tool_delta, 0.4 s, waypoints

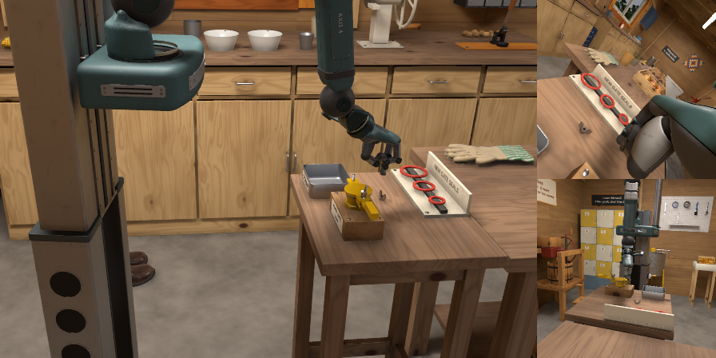R 287 558 1251, 13 99 4, 95 -13 29, 0, tips 21 44 80, 17 48 125, 6 43 74. Base. Camera 667, 1 42 91, 100 -3 0

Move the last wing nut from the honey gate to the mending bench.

R399398448501496526500t500500500i499500500m500500500 B500500500
